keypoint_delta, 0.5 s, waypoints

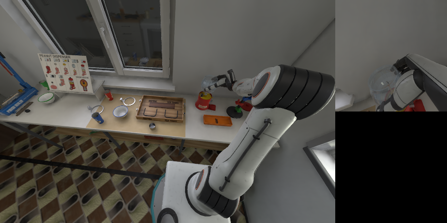R 336 556 707, -63 65 43, 58 3 81, 120, tips 22 -7 177, 30 136 179, 6 133 178, -17 131 173, -40 146 146. Base. Camera 1589, 0 79 62, 100 0 0

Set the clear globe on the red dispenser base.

R497551502512506508497509483t501512502i500493501m501494500r500501500l500499501 B500500500
